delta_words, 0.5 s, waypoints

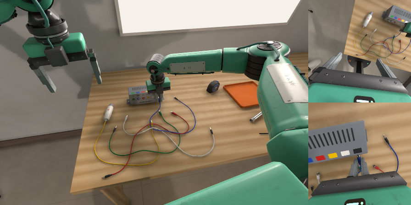R 27 519 533, 8 100 1, 98 -8 19, 9. L -215 238 310, 0 100 0, 95 0 30, 110. Camera 573, 0 71 70, 100 0 0

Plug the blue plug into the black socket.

R away 6 tipaway 1 close 9 L left 1
